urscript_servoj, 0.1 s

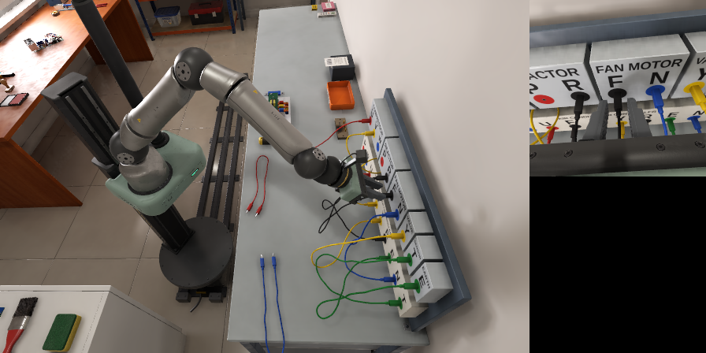R joints -36 45 -37 85 -80 -33 -91, 776 215 1054, 71 42 -57, 51 -86 0, 25. Torso joints 532. Base. Camera 809 -284 1710, -39 48 -79, 84 53 -10
servoj([-0.6200, 0.7834, -0.6461, 1.4748, -1.4017, -0.5727, -1.5938])
rq_move(197)
set_torso([0.532])
set_base([0.000, 0.000, 0.0000])

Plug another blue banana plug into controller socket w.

servoj([-0.6352, 0.6875, -0.6588, 1.6068, -1.3951, -0.5903, -1.6732])
rq_move(179)
set_base([0.000, 0.000, 0.0001])
